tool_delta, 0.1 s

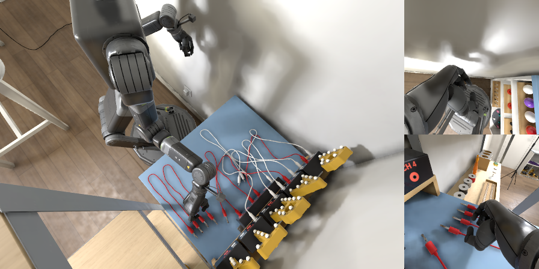R 22 906 -15, 30 90 -30, -73 1 -69, 8, tips 18 31 106, 18 63 108, 7 43 74, -10 40 66, -21 39 59. L -38 830 744, 22 77 -60, -32 -52 -79, 8, tips 18 -31 106, 18 -63 108, 7 -44 74, -10 -41 66, -21 -39 60. Base. Camera 940, 3 94 35, 100 -3 0

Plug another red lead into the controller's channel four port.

R494515499498500499501t500500500i500500500m500500500r500500500l500500499 L500500500500500500501t501500500i500499500m500501500r500500499l500500500 B500500500
